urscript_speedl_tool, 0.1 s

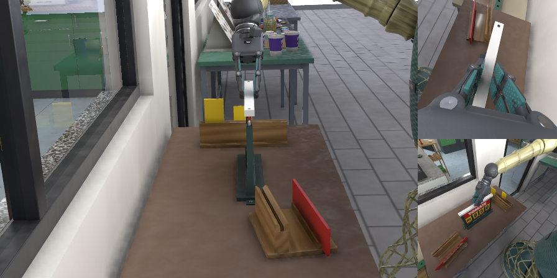R 88 363 1496, -3 80 -60, -100 0 5, 23. Camera 611, -1 31 95, 100 4 0

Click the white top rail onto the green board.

speedl(in_tool([-0.001, -0.002, 0.010, 0.00, 0.00, 0.00]), a=5)
rq_move(255)
